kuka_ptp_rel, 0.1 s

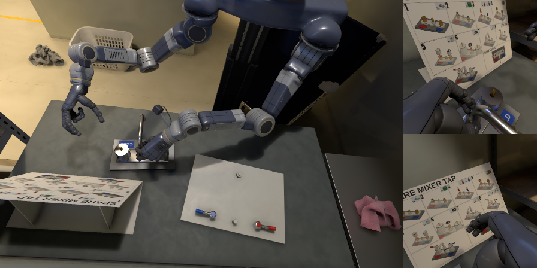R joints 80 48 -42 86 70 -74 25, 511 -463 210, 39 61 -69, 84 -54 -1, 67, tips 15 6 125, 23 88 126, 7 88 125, -10 40 66, -21 39 59. L joints -28 51 -36 58 26 -54 61, 490 -301 105, -22 -60 -77, -97 23 9, 15, tips 15 -30 124, 23 -56 126, 7 -64 125, -10 -42 56, -22 -42 51. Torso joints 629. Base. Camera 805 -75 828, -52 -2 -85, -24 96 12

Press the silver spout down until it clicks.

R: PTP_REL {A1 -0.03, A2 0.02, A3 0.01, A4 -0.07, A5 0.01, A6 0.01, A7 -0.02}
R: GRIP(67.6)
L: PTP_REL {A1 0.55, A2 0.68, A3 -1.39, A4 -0.76, A5 1.55, A6 0.22, A7 -0.25}
L: GRIP(0.1)
L: SET_thumb({thumb_x 0.2, thumb_y -2.1, thumb_z 0.0})
L: SET_index({index_x -0.4, index_y 1.3, index_z -0.8})
L: SET_middle({middle_x -0.1, middle_y 1.2, middle_z 0.0})
